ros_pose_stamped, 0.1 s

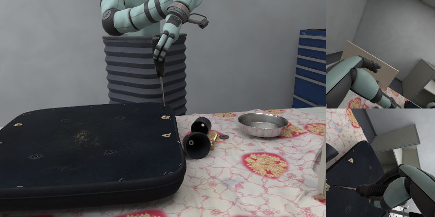R 467 -467 259, -41 -22 -89, 48 -88 0, 26, tips 14 20 104, 18 58 105, 4 59 105. L 577 73 576, -12 -95 -30, -99 12 3, 81, tips 13 10 103, 18 -89 104, 3 -89 105. Camera 984 -1083 354, -61 73 -29, 77 63 -4
right_pose: {position: {x: 0.4670, y: -0.4666, z: 0.2592}, orientation: {x: 0.941, y: 0.239, z: -0.230, w: 0.058}}
right_gripper: {position: 0.0261}
right_thumb: {thumb_x: 0.0135, thumb_y: 0.0198, thumb_z: 0.1043}
right_index: {index_x: 0.0177, index_y: 0.0582, index_z: 0.1050}
right_middle: {middle_x: 0.0035, middle_y: 0.0589, middle_z: 0.1049}
left_pose: {position: {x: 0.5768, y: 0.0733, z: 0.5755}, orientation: {x: 0.539, y: -0.598, z: 0.385, w: 0.451}}
left_gripper: {position: 0.0806}
left_thumb: {thumb_x: 0.0127, thumb_y: 0.0103, thumb_z: 0.1033}
left_index: {index_x: 0.0178, index_y: -0.0890, index_z: 0.1043}
left_middle: {middle_x: 0.0034, middle_y: -0.0895, middle_z: 0.1053}

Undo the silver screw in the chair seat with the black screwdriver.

right_pose: {position: {x: 0.4684, y: -0.4559, z: 0.2562}, orientation: {x: 0.934, y: 0.231, z: -0.264, w: 0.067}}
right_gripper: {position: 0.0115}
right_thumb: {thumb_x: 0.0161, thumb_y: 0.0450, thumb_z: 0.0960}
right_index: {index_x: 0.0169, index_y: 0.0426, index_z: 0.1000}
right_middle: {middle_x: 0.0037, middle_y: 0.0508, middle_z: 0.1019}
left_pose: {position: {x: 0.5764, y: 0.0735, z: 0.5761}, orientation: {x: 0.539, y: -0.598, z: 0.385, w: 0.451}}
